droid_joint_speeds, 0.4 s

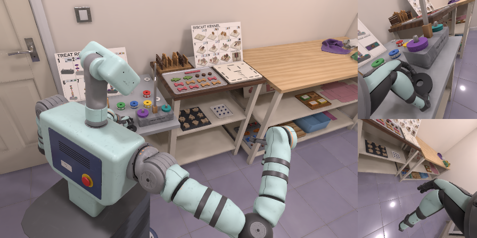R joints -10 84 41 109 110 -90 39, 429 -499 268, 0 0 -100, 100 0 0, 81, tips 13 -10 103, 18 89 104, 3 90 105. L joints 3 28 -14 128 32 -80 84, 433 201 5, 18 -42 -89, -92 -38 -1, 35, tips 14 -6 96, 13 -71 95, 5 -37 60. Torso joints 188. Base. Camera -288 -478 942, 67 35 -65, 52 -85 8

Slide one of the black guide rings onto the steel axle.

[0.00, 0.00, 0.01, 0.00, 0.00, 0.00, 0.00, 0.00, 0.000, 0.000, 0.000, 0.000, 0.000, 0.000, 0.000, 0.000, 0.000, 0.02, 0.00, 0.03, 0.06, 0.06, -0.09, 0.03, 0.78, 0.000, -0.003, -0.004, 0.001, 0.000, -0.005, 0.000, 0.000, -0.008, 0.000, 0.000, 0.000, 0.000]
